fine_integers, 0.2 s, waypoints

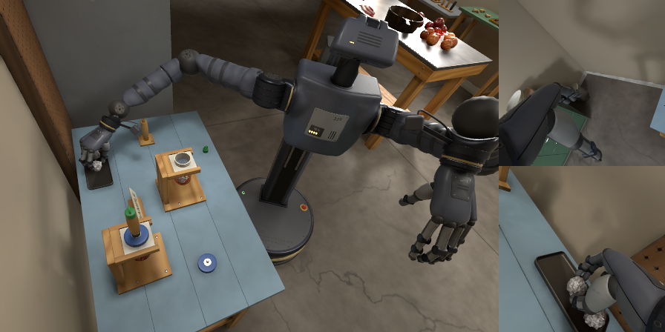R 317 -778 35, 24 -10 -97, 88 -39 26, 33, tips 15 20 125, 24 68 126, 6 69 126, -10 40 66, -22 39 60. L 594 85 492, 0 0 -100, -100 0 0, 96, tips 15 12 123, 21 -106 124, 4 -106 125, -13 -107 122, -28 -104 102. Base. Camera 904 -267 915, -65 4 -76, -16 97 19
31671,-77831,3528,24403,15949,2113,3337,1495,2048,12467,2418,6849,12582,599,6921,12569,-954,4045,6640,-2162,3878,5963,59371,8532,49228,22211,-22217,-5,9600,1505,1196,12310,2112,-10564,12424,395,-10618,12530,-1256,-10691,12154,-2815,-10437,10222,0,0,0

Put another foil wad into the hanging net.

31653,-77839,3481,24408,15953,2108,1794,1595,2848,12367,2318,6649,12482,599,6621,12469,-954,4045,6340,-2061,3978,5763,59395,8538,49213,22201,-22225,-1,9600,1504,1196,12309,2112,-10564,12424,395,-10618,12530,-1257,-10691,12154,-2816,-10437,10222,3,0,2
